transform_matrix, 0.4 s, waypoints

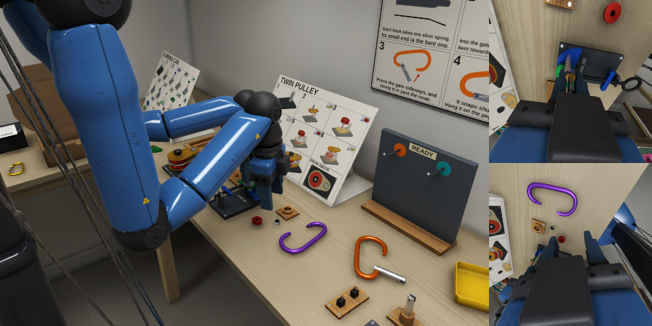R 408 -195 148, 10 0 -99, -90 -41 -10, 51. L 498 -1 77, 0 0 -100, -100 9 0, 19. Base. Camera -83 -731 652, 53 69 -49, 78 -63 -4
right matrix: 0.412 -0.905 0.105 0.408 -0.910 -0.414 0.004 -0.195 0.040 -0.097 -0.994 0.148; gripper: 0.051
left matrix: -0.088 -0.996 -0.001 0.498 -0.996 0.088 0.002 -0.001 -0.001 0.001 -1.000 0.077; gripper: 0.019
base: 0.000 0.000 0.000

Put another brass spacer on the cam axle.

right matrix: 0.404 -0.909 0.105 0.408 -0.914 -0.406 0.003 -0.195 0.040 -0.097 -0.995 0.148
left matrix: -0.077 -0.997 -0.003 0.498 -0.997 0.077 -0.004 -0.001 0.004 0.002 -1.000 0.077; gripper: 0.034
